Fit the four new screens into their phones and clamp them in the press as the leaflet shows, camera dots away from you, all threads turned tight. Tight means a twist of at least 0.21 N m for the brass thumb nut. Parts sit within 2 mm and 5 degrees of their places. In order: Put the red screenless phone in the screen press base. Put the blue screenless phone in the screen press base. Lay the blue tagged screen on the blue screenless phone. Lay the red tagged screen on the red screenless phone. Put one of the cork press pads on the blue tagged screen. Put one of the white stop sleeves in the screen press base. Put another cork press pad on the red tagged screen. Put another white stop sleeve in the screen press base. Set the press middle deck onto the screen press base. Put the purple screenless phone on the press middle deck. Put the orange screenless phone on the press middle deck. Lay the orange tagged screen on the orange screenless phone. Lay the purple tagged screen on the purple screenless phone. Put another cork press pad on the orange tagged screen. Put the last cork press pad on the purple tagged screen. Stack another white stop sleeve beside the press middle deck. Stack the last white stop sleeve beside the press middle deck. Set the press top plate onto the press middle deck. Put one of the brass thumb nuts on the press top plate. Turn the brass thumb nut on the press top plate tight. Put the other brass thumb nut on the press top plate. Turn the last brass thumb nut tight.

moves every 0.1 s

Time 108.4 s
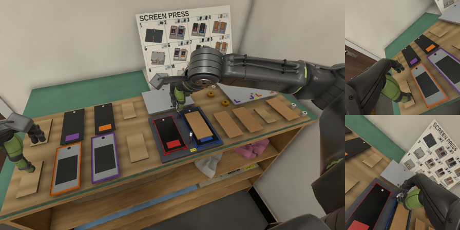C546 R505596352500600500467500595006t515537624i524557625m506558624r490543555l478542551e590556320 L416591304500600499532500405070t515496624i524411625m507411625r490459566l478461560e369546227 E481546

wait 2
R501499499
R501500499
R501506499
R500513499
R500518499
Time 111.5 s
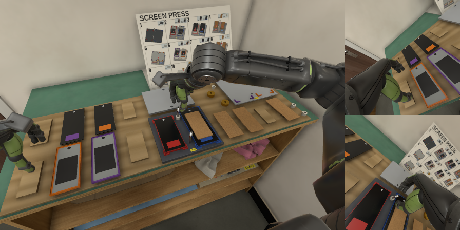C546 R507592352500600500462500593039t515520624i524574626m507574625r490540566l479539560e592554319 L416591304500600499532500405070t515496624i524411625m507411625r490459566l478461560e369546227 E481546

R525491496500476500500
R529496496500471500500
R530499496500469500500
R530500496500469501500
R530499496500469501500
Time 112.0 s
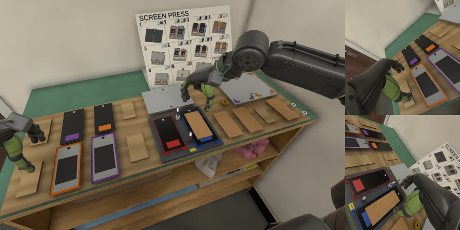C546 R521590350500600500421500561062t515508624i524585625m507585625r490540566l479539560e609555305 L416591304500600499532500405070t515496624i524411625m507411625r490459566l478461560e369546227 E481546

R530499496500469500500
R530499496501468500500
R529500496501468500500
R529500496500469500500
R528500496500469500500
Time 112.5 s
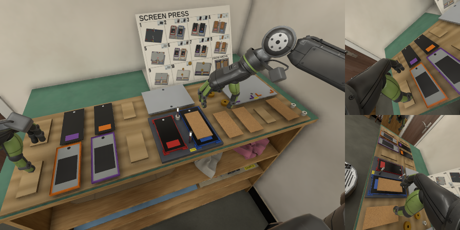C546 R537590348499600500400499508062t515508624i524585625m507586625r490540566l479539560e614556298 L416591304500600499532500405070t515496624i524411625m507411625r490459566l478461560e368546227 E481546

R525501497500469500500
R521503497500471499500e494499509
R516510497500480499500
R512517498500491499500
R508524498
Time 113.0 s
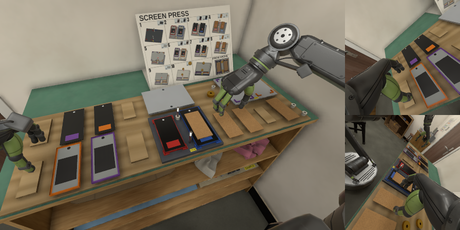C546 R547595347498600500406498467062t515508624i524585625m507586625r490540566l479539560e614557300 L416591304500600499532500405070t515496624i524411625m507411625r490459566l478461560e369546227 E481546

R503526498
R499522499500500500500
R499516500
R499509499
R499504499
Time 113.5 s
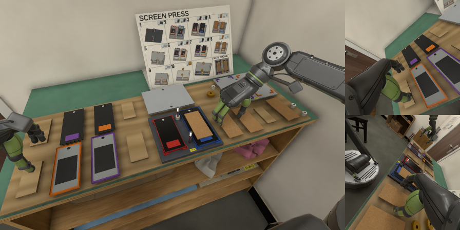C546 R548605347498600500406498467062t515508624i524585625m507586625r490540566l479539560e614559299 L416591304500600499532500405070t515496624i524411625m507411625r490459566l478461560e369546227 E481546

hold
R500499499
hold
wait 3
R500505499
R500511499t500507500i500495500m500495500
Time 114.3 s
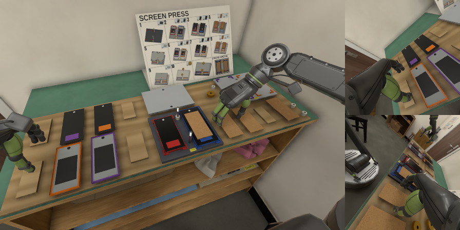C546 R548607347498600500406498467062t515508624i524585625m507586625r490540566l479539560e614559299 L416591304500600499532500405070t515496624i524411625m507411625r490459566l478461560e369546227 E481546

R500512499
R500509500t500506500i500495500m500495500
R500505499t500504500i500495500m500495500
Rt500501500i500499500m500499500
Rt500508499i499497500m499497499r500500498l500501498
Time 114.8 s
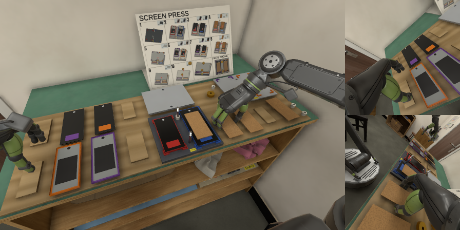C546 R548611347498600500406498467052t515513624i524580625m507580626r490540566l479539560e614560299 L416591304500600499532500405070t515496624i524411625m507411625r490459566l478461560e369546227 E481546

Rt501515498i499494499m499495498r500500497l500500497
Rt501517498i499493499m500493498l501500497
Ri499491499m500492499r500500497l501500497
Rt501516498r500500497
Rr500500497l500500498
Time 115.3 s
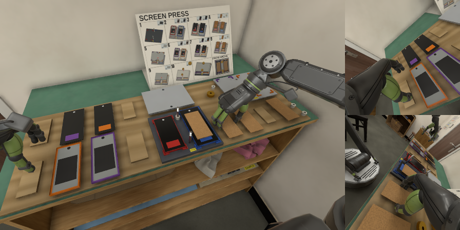C546 R548611347498600500406498467049t515515624i523579625m506580625r490540562l479539556e614560299 L416591304500600499532500405070t515496624i524411625m507411625r490459566l478461560e369546227 E481546

Rr500500497l500500498
R499500500
Rr500501497l500501498
hold
hold
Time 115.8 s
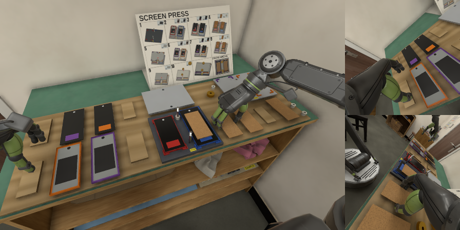C546 R548611347498600500406499467049t515515624i523579625m506579625r491541557l479540552e614560299 L416591304500600499532500405070t515496624i524411625m507411625r490459566l478461560e368546227 E481546

R499490499r499501499l500501499
R499480499
R500470499
R499464499i500492499r500501499l500501499
R494462498
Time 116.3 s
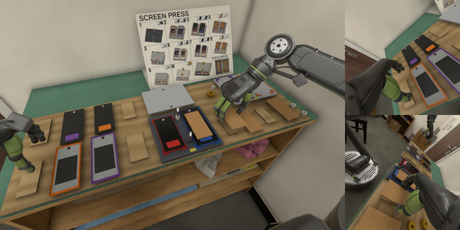C546 R547598347498600500406498467049t515515624i524579625m506579625r490542556l478542551e614558299 L416591304499600499532500405070t515496624i524411625m507411625r490459566l478461560e368546227 E481546

R487466497
R473479494e491494512
R459491490e487495516
R452497488
R450498487
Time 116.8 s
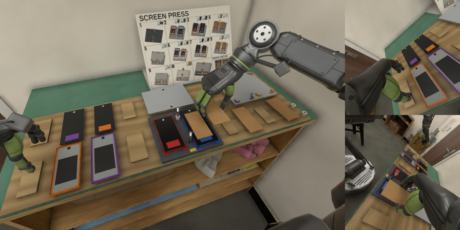C546 R529590343499600500406499467049t515515624i524579625m506579625r490542556l478542551e608556306 L416591304500600499532500405070t515496624i524411625m507411625r490459566l478461560e369546227 E481546

R449499488
R450499488
R451499488
R454500488e472498520
R463505490
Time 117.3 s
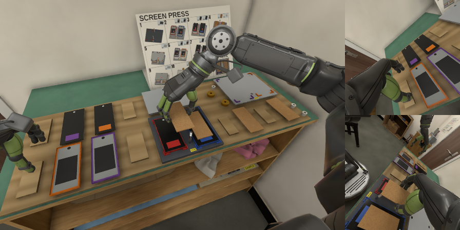C546 R503591337499600500406499467049t515515624i524579625m506579625r490542556l478542551e594557318 L416591304500600499532500405070t515496624i524411625m507411625r490459566l478461560e369546227 E481546

R473511492
R485518495
R495522498
R500521499
R501516499
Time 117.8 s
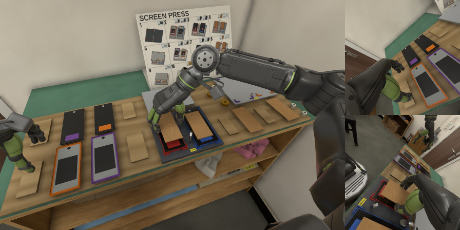C546 R497601335499600500406499467049t515515624i524579625m506579625r490542556l478542551e589561321 L416591304500600499532500405070t515496624i524411625m507411625r490459566l478461560e369546227 E481546

R501509500
R501504500
hold
hold
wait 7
R502502499
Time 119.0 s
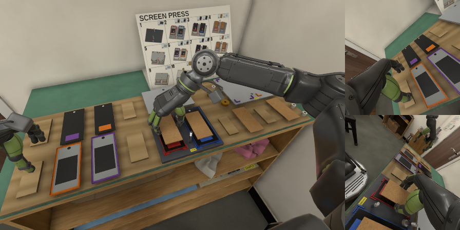C546 R497603335499600500406499467049t515515624i524579625m506579625r490542556l478542551e589562320 L416591304500600499532500405070t515496624i524411625m507411625r490459566l478461560e369546227 E481546

R502505499
R501506499
R501505499t500512499i499494500m500494499
Rt500504500i500498500m500498500
Rt500499500i500501500m500501500
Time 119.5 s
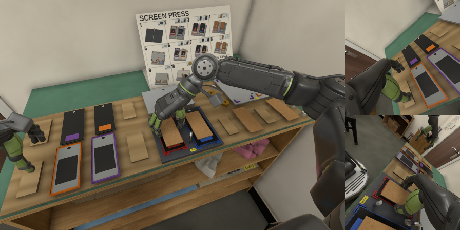C546 R498606335499600500406499467050t515514624i524579625m506580625r490542556l478542551e590563320 L416591304500600499532500405070t515496624i524411625m507411625r490459566l478461560e369546227 E481546

R500499499t500497500i500503500m500503500
Rt500495500i500505500m500505500
Rt500495500i500505500m500505500r500500503l501498502
Rt500497500i500502500m500502500r500499504l500499503
Rr500498507l500498506
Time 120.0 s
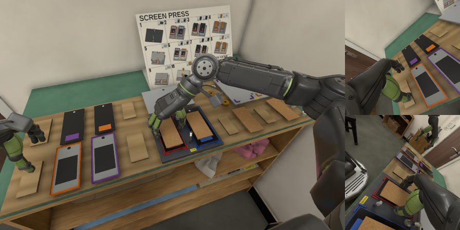C546 R498606335499600500406499467062t515509624i524585625m506585626r490542559l478541553e590563320 L416591304500600499532500405070t515496624i524411625m507411625r490459566l478461560e369546227 E481546

Rr500500504l500499504
Rr500500503
Rr500500502l501500502
hold
Rr500500502l500500502
hold
Rr500499501
Rr500499501
hold
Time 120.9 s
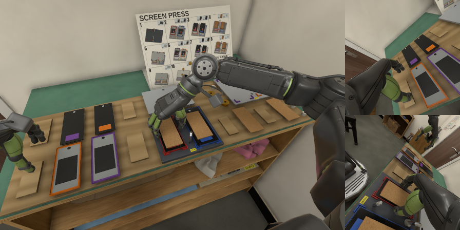C546 R498606335499600500406499467062t515508624i524585625m506585626r490540566l478539559e589563320 L416591304500600499532500405070t515496624i524411625m507411625r490459566l478461560e369546227 E481546

R500498500
R500491500
R501481499
R501472499e499485502
R501468499
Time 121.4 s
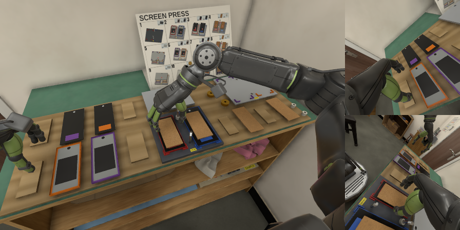C546 R498597335499600500406499467062t515508624i524585625m506585626r490540566l478539559e589560321 L416591304500600499532500405070t515496624i524411625m507411625r490459566l478461560e369546227 E481546

R500473499500500499500
R500480499
R500490500
hold
R501499499
hold
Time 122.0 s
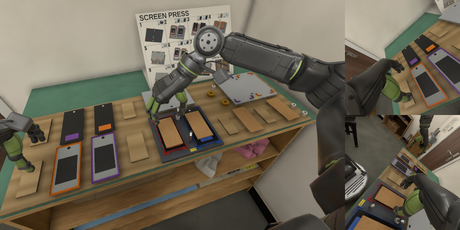C546 R498590335500600500406500467062t515508624i524585625m506585626r490540566l478539559e588556321 L416591304500600499532500405070t515496624i524411625m507411625r490459566l478461560e369546227 E481546

hold
R500499499e497510501
Re496520501
Re493526501
Re491527501
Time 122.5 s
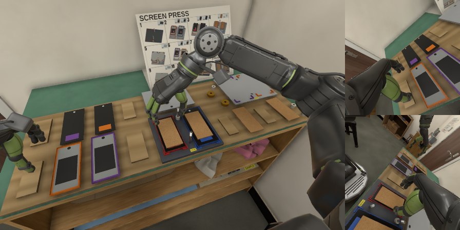C546 R498590335500600500406500467062t515508624i524585625m506585626r490540566l478539559e587563322 L416591304500600499532500405070t515496624i524411625m507411625r490459566l478461560e369546227 E481546

Re490528500
Re488527500
Re487527499
Re484527499
Re482527498
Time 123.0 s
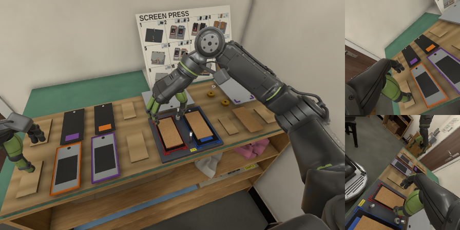C546 R498590335499600500406500467062t515508624i524585625m506585626r490540566l478540559e580578321 L416591304500600499532500405070t515496624i524411625m507411625r490459566l478461560e369546227 E481546

Re481527497
Re480523497
hold
hold
hold
hold
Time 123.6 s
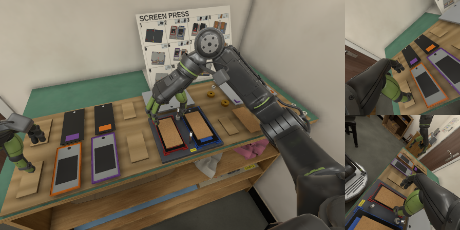C546 R498591335500600500406500467062t515508624i524585625m506585626r490540566l478539559e573587320 L416591304500600499532500405070t515496624i524411625m507411625r490459566l478461560e369546227 E481546

B501496494
B503487480
L502499500500500500500 B504475462
L505498502 B505465448
B506459439
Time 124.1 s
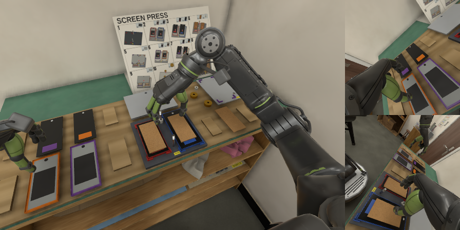C546 R499591336500600500406500467062t515508624i524585625m506585626r490540566l478540559e575587321 L417592305500600500532500405070t515496624i524411625m507411625r490459566l478461560e370546228 E481546

B507457436
B507459439
B506466448
B504476462
R498498497500500500500 B502487480
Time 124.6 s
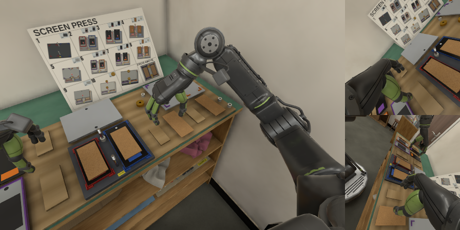C546 R497591335499600500406499466062t515508624i524585625m506585626r490540566l478540559e572587319 L416591304499600499532499405070t515496624i524411625m507411625r490459566l478461560e368546226 E481546

hold
hold
hold
hold
hold
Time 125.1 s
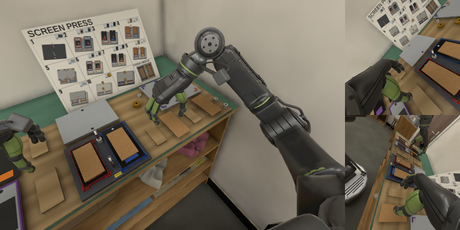C546 R498590335500600500406500466062t515508624i524585625m506585626r490540566l478540559e574587320 L416591304500600500532500405070t515496624i524411625m507411625r490459566l478461560e369546227 E481546

hold
hold
hold
hold
Re507490502
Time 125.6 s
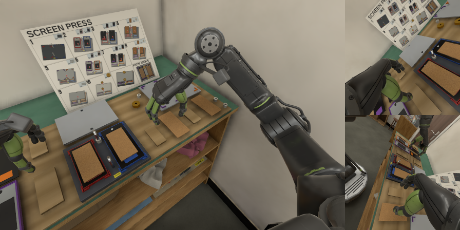C546 R498591335500600500406500467062t515508624i524585625m506585626r490540566l478540559e573587320 L416591304500600500532500405070t515496624i524411625m507411625r490459566l478461560e369546227 E481546

Re515482503
Re517480502
Re514480502
hold
Re504494500
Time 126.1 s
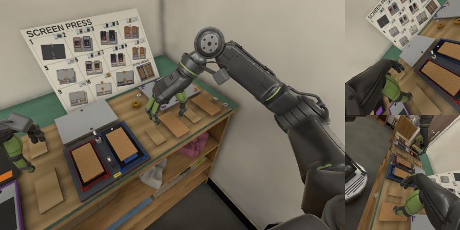C546 R498590335500600500406500467062t515508624i524585625m506585626r490540566l478540559e580578321 L416591304500600500532500405070t515496624i524411625m507411625r490459566l478461560e369546227 E481546

hold
hold
hold
R500499501500501500500t500501500i500499500m500499500
R495501508500506500500t500512500i500488500m500488500
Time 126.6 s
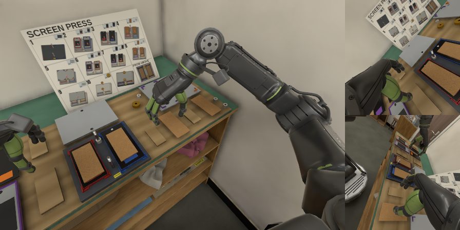C546 R498591336500600500406500467061t515509624i524585625m506585626r490540566l478540559e580577321 L416592304500600499532500405070t515496624i524411625m507411625r490459566l478461560e369546227 E481546

R489503516500512500500
R483506527500520500500t500511500i500488500m500487500
R477508536501526500500t500510500i500494500m500494500
R474510541501529500500t500503500i500494500m500494500
R472510543501531500500t500504500
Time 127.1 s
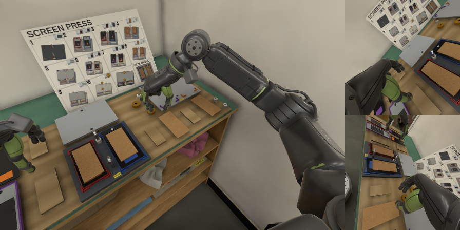C546 R489594349500600500400500499031t515524625i524570626m506569626r490540566l478540559e573578324 L416592304500600500532500405070t515496624i524411625m507411625r490459566l478461560e369546227 E481546

R472510544501532500500t501502499m500497499
R472510544501532500500t501509498i499496499m500496498r500500498l501500499
R472510543501532500500t500502500i500499500m500500499r499500500l501500500
R473510543502532500500m500501501r500500501
R475509540502530500500r500500501
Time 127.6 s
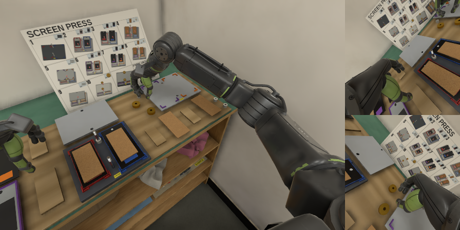C546 R472601375500600499420501560022t515529624i524565625m506566625r490540566l479539559e555577327 L416592304500600499532500405070t515496624i524411625m507411625r490459566l478461560e369546227 E481546

R478508535501527500500t500499500i500501500
R486508522501517500500
R494508510502507500500
R499506503
R500503501
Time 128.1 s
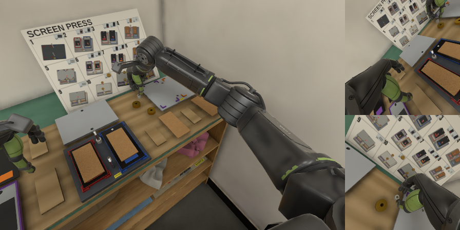C546 R465605386501600500439500579024t515528624i524566625m506566626r490540566l479539559e543575327 L416592304500600500532500405070t515496624i524411625m507411625r490459566l478461560e369546226 E481546

hold
hold
hold
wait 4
R502499499
hold
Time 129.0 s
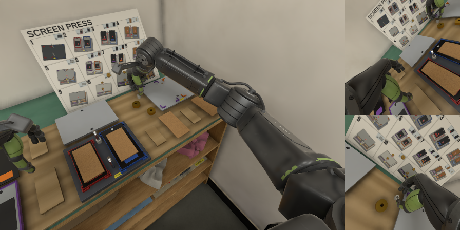C546 R465606386501600501439500579024t515528624i524566625m506566626r490540566l479539559e543576327 L416592304500600500532500405070t515496624i524411625m507411625r490459566l478461560e369546226 E481546

hold
hold
R502505499499501501500
R503512498t500504500i500495500m500494500e504505499
R503513498500501500500e505504499
R501508499t500504500i500495500m500494500
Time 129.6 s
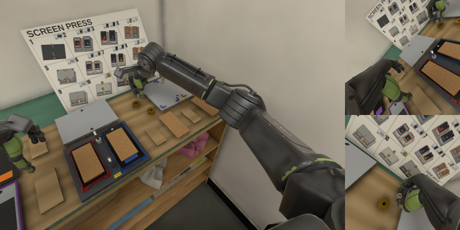C546 R466610386500600500440500580017t515530624i524563625m506562626r490540566l479539559e545577327 L416591304500600500532500405070t515496624i524411625m507411625r490459566l478461560e369546226 E481546

R501504499t500504500i500495500m500495500
Ri500495500
Rt500504501
Rt500502499m500498499
Rt501508497i499496498m500495497r500500498l500500499
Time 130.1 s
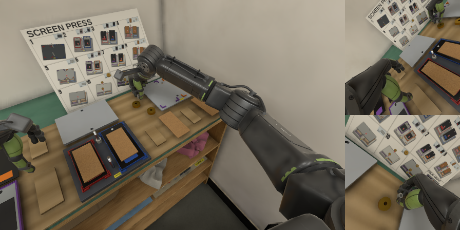C546 R466611386500600500440500580009t515534625i524558626m506558626r490540566l479539559e545577327 L416591304500600500532500405070t515496624i524411625m507411625r490459566l478461560e369546227 E481546

Rt501513495i498494497m499493496r500500497l500500497
Rt501514495i498494497r500500497
Ri499493498r500500497l501500498
Rm500494498r500500497l501501498
Rr500500497l501501498e502494502
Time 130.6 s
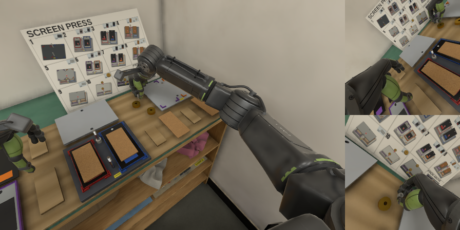C546 R466611386500600500440500580006t515536623i524558625m506556625r490540562l479540556e545577327 L416591304500600500532500405070t515496624i524411625m507411625r490459566l478461560e369546226 E481546

Rm500493497r500500497l500500498e505487504
Rr500501497l500500498e505483505
R500498499e505482504
Rr500501498l500501498e503486503
hold
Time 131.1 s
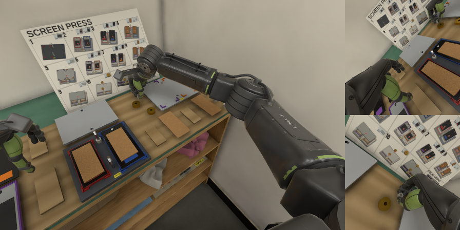C546 R466611386500600500440500580006t515536623i524557625m506556625r490541558l479541552e547570329 L416591304500600500532500405070t515496624i524411625m507411625r490459566l478461560e369546226 E481546

hold
Rr499501499l500501499
hold
hold
R501490499i498492497m500494497r500502499
R501479499
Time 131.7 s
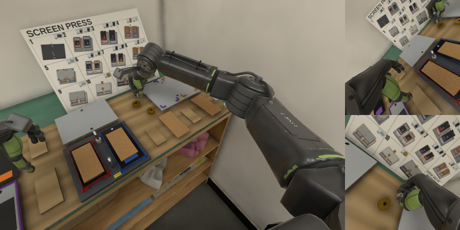C546 R466608385500600500440500580006t515535623i524557625m506556625r490543556l478542551e547569329 L416591304500600500532500405070t515496624i524411625m507411625r490459566l478461560e369546226 E481546

R501469500
R501464499
R501463494
R500465487e502481502
R499476473
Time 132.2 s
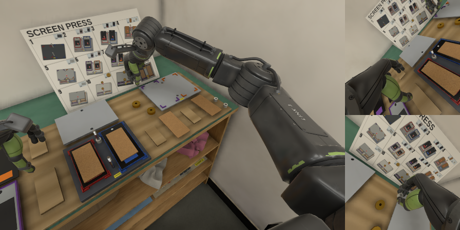C546 R465591382500600500440500580006t515535623i524557625m506556625r490543556l478542551e548560330 L416591304500600500532500405070t515496624i524411625m507411625r490459566l478461560e369546226 E481546

R498489459
R497497450
R496499448
R497500447e505500500
R497500447499500500500
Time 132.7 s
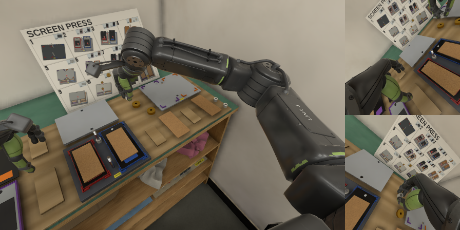C546 R463590355500600501440500580006t515535623i524557625m506556625r490543556l478542551e553560330 L416591304500600500532500405070t515496624i524411625m507411625r490459566l478461560e369546227 E481546

R496499447
R496499447
R496499446
R496499446
R496499447e478497499
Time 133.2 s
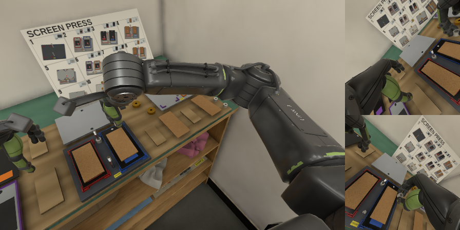C546 R461590327500600501440500580006t515535623i524557625m506556625r490543556l478542551e548561331 L416591304500600500532500405070t515496624i524411625m507411625r490459566l478461560e369546227 E481546

R496499448e477495499
R497499451
R497499457e475492497
R498503471e484489498
R500506486e493492499
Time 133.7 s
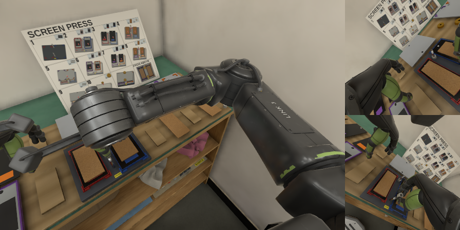C546 R459591306500600501440499580006t515535623i524557625m506556625r490543556l478542551e536558330 L416592304500600500532500405070t515496624i524411625m507411625r490459566l478461560e369547227 E481546

R501506494e497494499
Re501494501
R501499499
hold
hold
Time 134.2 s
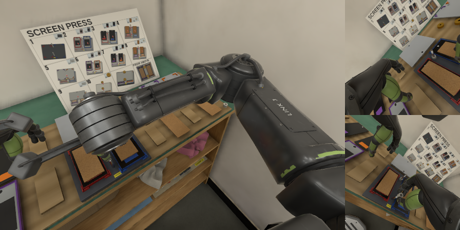C546 R459592305501600500440500580006t515535623i524557625m506556625r490543556l478542551e536555330 L416591304500600500532500405070t515496624i524411625m507411625r490459566l478461560e369546227 E481546

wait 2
R501500500
R501502500
R502503500
R502502500
R502502501
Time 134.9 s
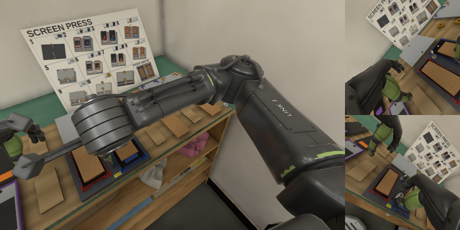C546 R459593305501600500440500580006t515535623i524557625m506556625r490543556l478542551e536556330 L416591304500600500532500405070t515496624i524411625m507411625r490459566l478461560e369546227 E481546

R501502501
R501502501
R501502501t500513496m500495498
hold
R502501500
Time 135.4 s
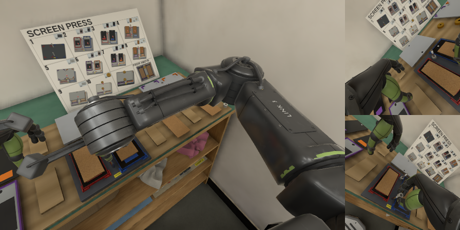C546 R459595306501600500440500580007t515535624i524557625m507556625r490543556l478542551e537556330 L416591304500600500532500405070t515496624i524411625m507411625r490459566l478461560e369546227 E481546

R501501499
R501502499t501508498i498494498m499496499
hold
R501500499
Rt501509497
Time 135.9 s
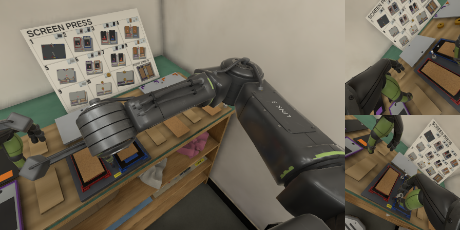C546 R459596306501600500440500580007t515535624i523557625m506556626r490543556l478542551e537557330 L416591304500600500532500405070t515496624i524411625m507411625r490459566l478461560e369546227 E481546

hold
hold
R501506499
R501514499
R501518499
